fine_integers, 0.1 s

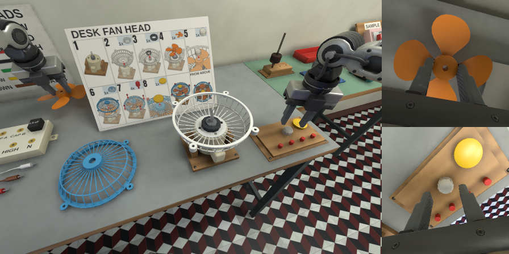R 482 -288 63, 0 0 -100, -16 -99 0, 42. L 587 477 79, 29 11 -95, 36 -93 1, 37. Base. Head 2 47. Camera 120 3 414, 68 3 -73, 4 -100 0
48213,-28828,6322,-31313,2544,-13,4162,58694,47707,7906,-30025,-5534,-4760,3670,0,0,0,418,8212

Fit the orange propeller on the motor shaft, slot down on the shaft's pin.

48193,-28829,6344,-31312,2547,-19,4162,56464,47200,11545,-30274,-4509,-4521,118,-9,-1,1,392,8210
